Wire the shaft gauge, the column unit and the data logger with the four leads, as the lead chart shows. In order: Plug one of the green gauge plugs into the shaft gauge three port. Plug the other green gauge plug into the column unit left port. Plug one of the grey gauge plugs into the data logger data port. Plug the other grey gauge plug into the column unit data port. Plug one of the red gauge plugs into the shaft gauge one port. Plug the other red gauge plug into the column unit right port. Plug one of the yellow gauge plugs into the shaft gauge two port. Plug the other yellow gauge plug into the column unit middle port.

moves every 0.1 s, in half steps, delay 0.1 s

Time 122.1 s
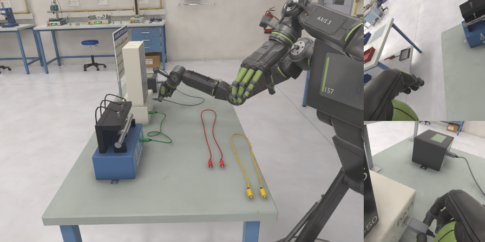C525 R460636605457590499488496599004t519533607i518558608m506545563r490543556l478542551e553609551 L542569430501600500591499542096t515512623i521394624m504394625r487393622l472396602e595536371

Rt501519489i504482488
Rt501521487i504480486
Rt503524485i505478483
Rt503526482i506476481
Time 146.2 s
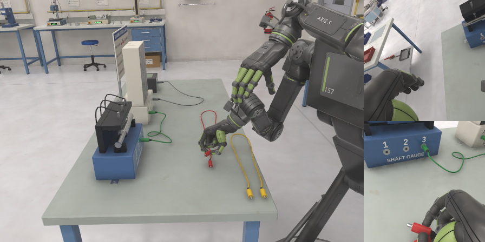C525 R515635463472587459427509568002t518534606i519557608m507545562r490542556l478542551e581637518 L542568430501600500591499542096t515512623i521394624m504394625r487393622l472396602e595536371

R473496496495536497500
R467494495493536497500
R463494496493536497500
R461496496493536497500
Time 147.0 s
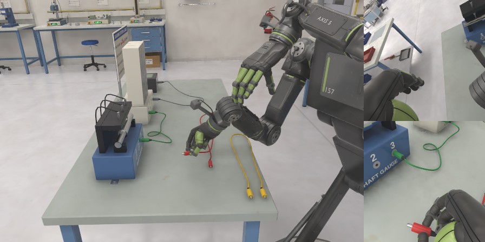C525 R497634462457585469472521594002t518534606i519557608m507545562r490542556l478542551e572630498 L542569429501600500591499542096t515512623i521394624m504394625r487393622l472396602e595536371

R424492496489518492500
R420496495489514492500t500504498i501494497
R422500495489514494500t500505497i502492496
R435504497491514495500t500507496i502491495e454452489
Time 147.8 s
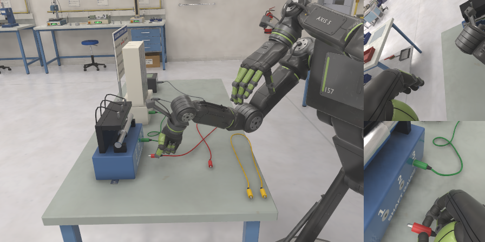C525 R469636461457585468497534594002t518534606i518557608m507545562r490542556l478542551e552611490 L542569430501600500591499542096t515512623i521394624m504394625r487393622l472396602e595535371

Rt500505497i501493496
Rt500503498i501495497
hold
hold
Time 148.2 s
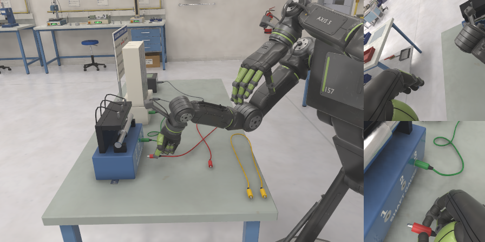C525 R469636461457585469497534594002t517534606i518557608m507545562r490543556l478542551e551610490 L542569429501600500591499542096t515512623i521394624m504394625r487393622l472396602e595535371

R494496501498502500500i501494497
R486496500
R475496498500504500500
R469496499500506500500
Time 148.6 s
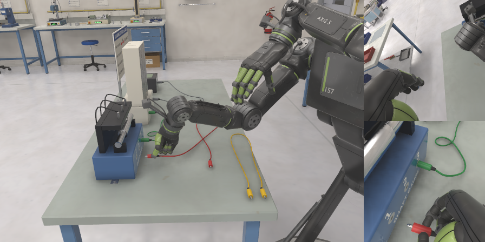C525 R466636461457584468498534594002t517534606i518558608m507545562r490543556l478542551e550609490 L542569430501600500591499542096t515512623i521394624m504394625r487393622l472396602e595535371

R473496498
R480496499
R488496500500500500500
R492496501
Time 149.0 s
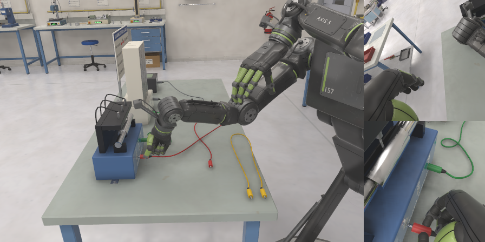C525 R460636461456584469501534594002t517534606i518557608m507545562r490543556l478542551e546603488 L542569429501600500591499542096t515512623i521394624m504394625r487393622l472396602e595535371

R496496501
R498496500
Rt500504497i501493496
Rt501506497i502492495
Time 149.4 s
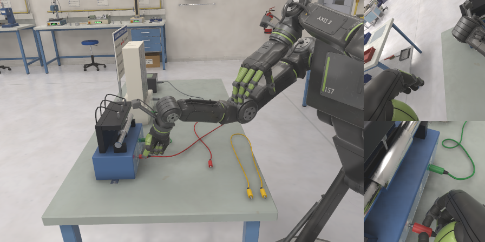C525 R459636461456585470501534594002t517534606i518558608m507545562r490543556l478542551e545601487 L542568430501600500591500542096t515512623i521394624m504394625r487393622l472396602e595535371

Rt501507496i502490494
Rt501508496i502489494
R498496500t502512493i503486491m500500501
R494496499500502500500t503520488i505480485
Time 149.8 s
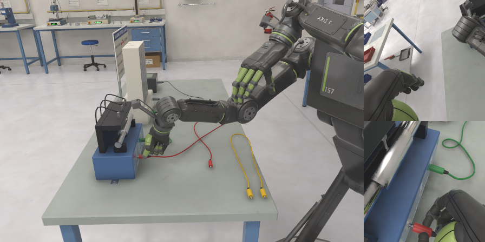C525 R459636461456585470501534594002t517534606i518558608m507545562r490543556l478542551e545601487 L542569429501600500591499542096t515512623i521394624m504394625r487393622l472396602e595535371

R489494498500504500500t503522486i505478483
R488494498500506502500t504523485i506476482
R488494500500508502500
R486492500500510502500
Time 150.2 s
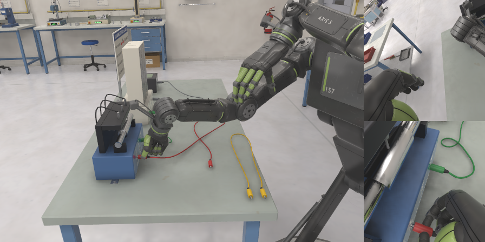C525 R458636460455585471505534594001t517535605i518558608m507545563r490543556l478542551e544598486 L542568429501600500591500542096t515512623i521394624m504394625r487393622l472396602e595535371

R484492503500510502500t504522486
R482490503500510502500
R483490505500508502500
R485492505498506502500
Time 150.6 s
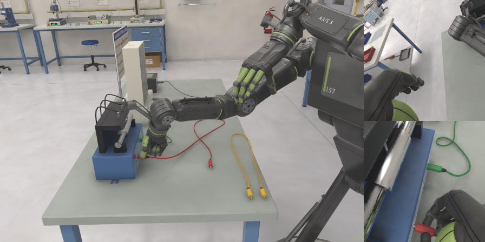C525 R457636460454585475512534593001t514536605i518558608m507545563r490543556l478542551e543593484 L542568429501600500591500542096t515512623i521394624m504394625r487393622l472396602e595536371

R485492505498504502500
hold
R485492505
R487492504500500502500
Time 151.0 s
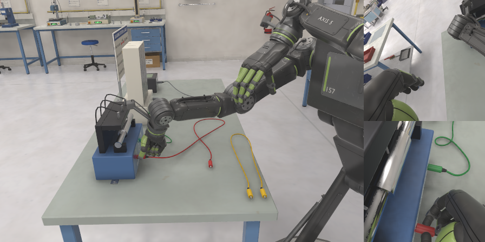C525 R456636460453585476514534593001t514536605i518558608m507545563r490543556l478542551e542590483 L542569429501600500591499542096t515512623i521394624m504394625r487393622l472396602e595536371

R486492502
hold
hold
hold
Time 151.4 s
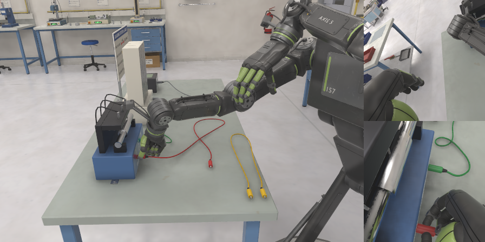C525 R455636461453585477515534593000t513536605i518558608m507545563r490543556l478542551e541588483 L542568429501600500591500542096t515512623i521394624m504394625r487393622l472396602e595536371

R500498502
R504496501t506517490i505480487
Rt501506497i501493497
Rt499499500i500501500
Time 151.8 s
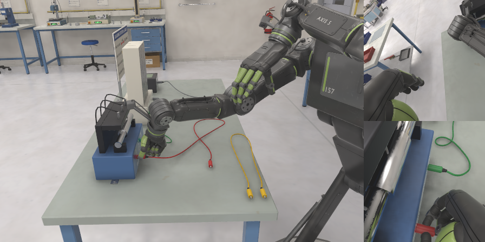C525 R456636461452585476514534593001t514536605i518558608m507545563r490543556l478542551e542591483 L541569429501600500591499542096t515512623i521394624m504394625r487393622l472396602e595536371

Rt499497500i499503500
R502496500t500495500i500505500
Rt502493501i499506499m500499505r500498503l501498502
Rt503496501m500498507r500499503l500499503
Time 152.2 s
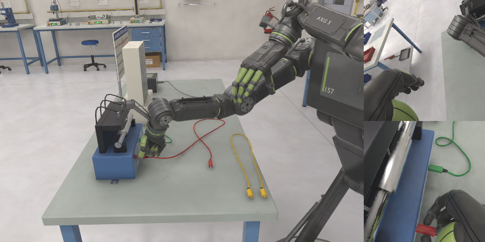C525 R455636460452585476514534593007t513532605i518563608m507545563r490543556l478542551e542591483 L542569429501600500591499542096t515512623i521394624m504394625r487393622l472396602e595535371

Rt504499501i500501500m500499507r500498507l501498506
Rt502498501i500502500m499500506r500500504
R509492505500496502500r500500502l500500503
R515486506500492502500r500500502l500500502
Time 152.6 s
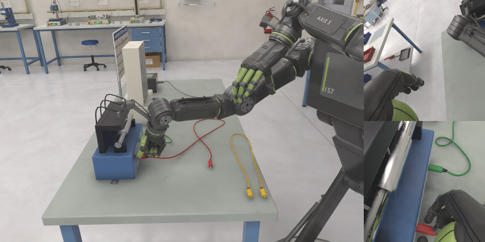C525 R456636460452585476514534593012t517528606i517566608m506543573r490541562l479539557e542591483 L542569429501600500591499542096t515512623i521394624m504394625r487393622l472396602e595535371

R522484509502486502500m500500501
R526480510503480504500r500500502e513548530
R524482512503472506500r500500502l501500501
R520486513503468506500
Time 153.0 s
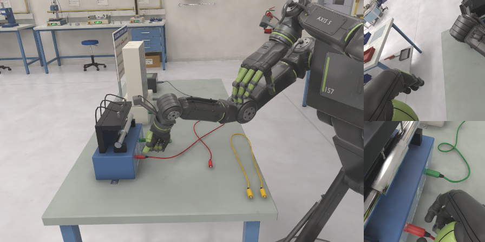C525 R460632462454584471501533595014t517527607i517567608m506543574r490541564l478539559e545601488 L542569429501600500591499542096t515512623i521394624m504394625r487393622l472396602e595535371

R516492510505466505500r500499501
R509498507505466507500
R505500507503466508500
R505502507503466506500
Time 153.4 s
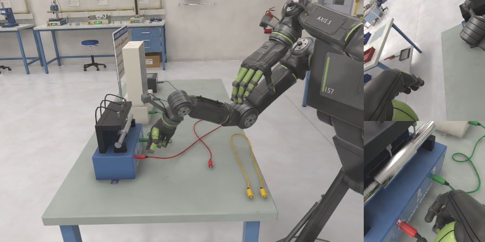C525 R463631463459583463475529593014t517527607i517567608m506543574r490540566l479539560e548610496 L542569430501600500591499542096t515512623i521394624m504394625r487393622l472396602e595535371

R503500508503468506500e501516542
R505500505503468508500e501514544
R509502507505466505500
R511502506505466505500
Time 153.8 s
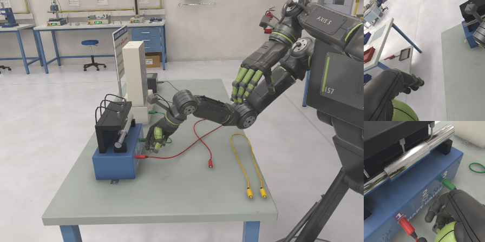C525 R464632464465583456452525584014t517527607i517567608m506543574r490540566l479539560e550615505 L542569430501600500591499542096t515512623i521394624m504394625r487393622l472396602e595535371

R515502506503466508500
R519502505503466508500
R521500507503470506500
R521498505503476504500
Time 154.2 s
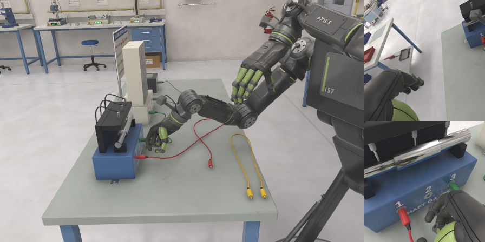C525 R468633465474583451431519570014t517527607i517567608m506543574r490540566l479539560e553619513 L542569430501600500591499542096t515512623i521394624m504394625r487393622l472396602e595535371

R517500503502482502500
R510500500500488502500
hold
R504496499
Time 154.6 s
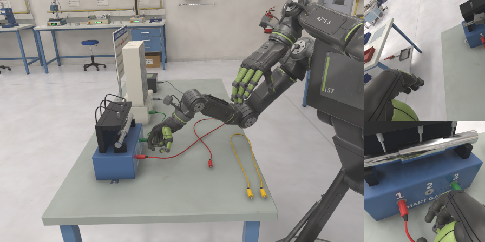C525 R470634465478583449423517561014t517527607i517567608m506543574r490540566l479539560e555621518 L542569430501600500591499542096t515512623i521394624m504394625r487393622l472396602e595535371

hold
hold
hold
R504498499502496502500e495496509
R507496503503486504500e496496525
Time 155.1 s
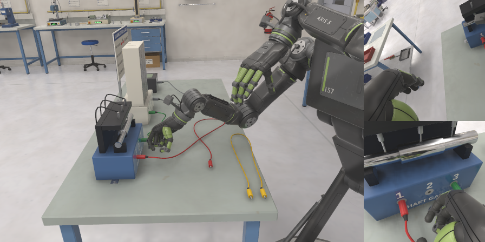C525 R471634465478583449423517561014t517527607i517567608m506543574r490540566l479539560e555621519 L542569430501600500591499542096t515512623i521394624m504394625r487393622l472396602e595535371

R513494508503474508500e501498544
R526496510506462511500e504496564
R540496510510450513500e507490580
R556498507512440514500e511484591
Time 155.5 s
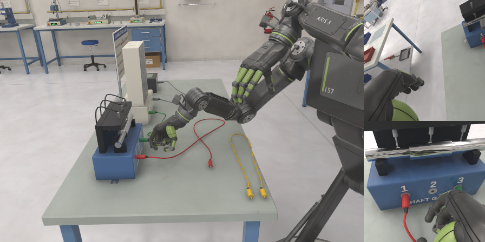C525 R475633467485584448410510542014t517527607i517567608m506543574r490540566l479539560e555620528 L542569430501600500591499542096t515512623i521394624m504394625r487393622l472396602e595535371

R574502504510434514500e514476599
R590506504510434511500e517468601
R600508506509436507500e517462592
R600510506509440505500e517458580
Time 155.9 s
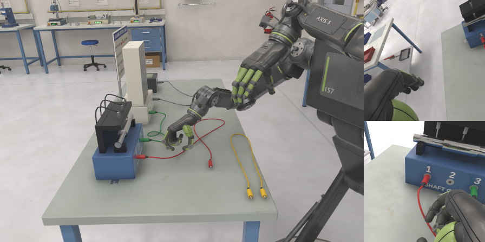C525 R492635468502588453400500496014t517527607i517567608m506543574r490540566l479539560e558615549 L542569430501600500591499542096t515512623i521394624m504394625r487393622l472396602e595536371

R594510505507448503500e515460566
R578506505502460500500e510464551
R556504505502474498500e507476533
R529500503500488498500e503486516
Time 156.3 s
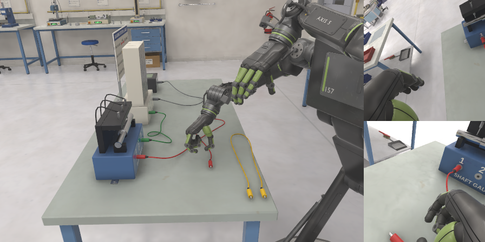C525 R511637470516590459407499462014t517527607i517567608m506543574r490540566l479539560e562607564 L542569430501600500591499542096t515512623i521394624m504394625r487393622l472396602e595536371

hold
hold
hold
hold
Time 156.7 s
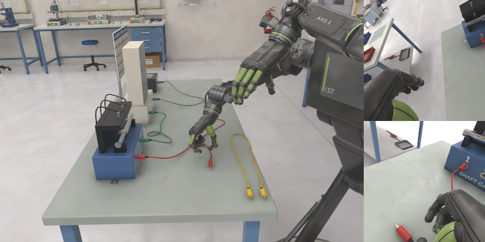C525 R513637470518590460409500459014t517527607i517568608m506543574r490540566l479539560e563605566 L542569430501600500591499542096t515512623i521394624m504394625r487393622l472396602e595536371

R504498497500504500500
R508500497500512502500
R511504494502520502500
R513508492502528500500
R514510490500532500500
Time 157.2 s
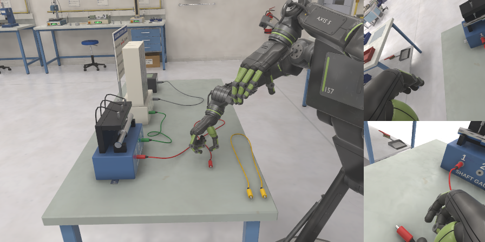C525 R514638469514590459406500467014t517527607i517568608m506543574r490540566l479539560e564608565 L542569430501600499591499542096t515512623i521394624m504394625r487393622l472396602e595536371

R514510490500534500500
R513512490500532500500
R512514486500526502500
R510520484500518500500
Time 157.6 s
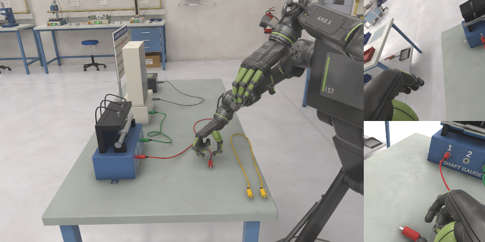C525 R516641467504590456400500491014t517527607i517568608m506543574r490540566l479539560e567616559 L542569430501600500591499542096t515512623i521394624m504394625r487393622l472396602e595536371

R506522485500510500500
R504520489
R503516493
R502510498
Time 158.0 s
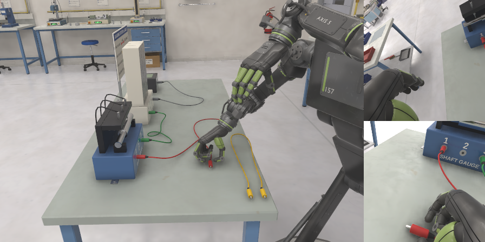C525 R517645464500590456400500500014t517527607i517567608m506543574r490540566l479539560e570621555 L542569430501600500591499542096t515512623i521394624m504394625r487393622l472396602e595536371

R502504500
hold
hold
R502502500t500505500i500495500
hold
